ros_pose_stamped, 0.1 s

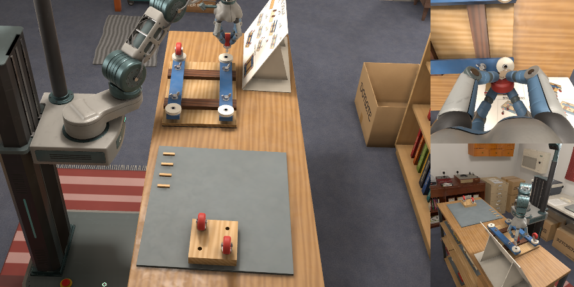R 539 456 159, 2 2 -100, 73 69 2, 26, tips 0 -22 156, 23 0 156, 0 23 156, -25 0 156. Base. Camera 496 -1451 1308, 0 75 -67, 100 2 2
pose: {position: {x: 0.5389, y: 0.4562, z: 0.1591}, orientation: {x: 0.396, y: 0.918, z: 0.011, w: 0.005}}
gripper: {position: 0.0263}
thumb: {thumb_x: 0.0000, thumb_y: -0.0219, thumb_z: 0.1562}
index: {index_x: 0.0234, index_y: 0.0000, index_z: 0.1557}
middle: {middle_x: 0.0000, middle_y: 0.0234, middle_z: 0.1564}
ring: {ring_x: -0.0249, ring_y: 0.0000, ring_z: 0.1562}
base: {forward: 0.0000, left: 0.0000, turn_left: 0.000}

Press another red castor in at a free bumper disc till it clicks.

pose: {position: {x: 0.5356, y: 0.4556, z: 0.1492}, orientation: {x: 0.395, y: 0.919, z: 0.011, w: 0.005}}
gripper: {position: 0.0116}
thumb: {thumb_x: -0.0010, thumb_y: 0.0032, thumb_z: 0.1421}
index: {index_x: -0.0116, index_y: 0.0000, index_z: 0.1327}
middle: {middle_x: -0.0030, middle_y: -0.0166, middle_z: 0.1274}
ring: {ring_x: 0.0150, ring_y: 0.0000, ring_z: 0.1282}
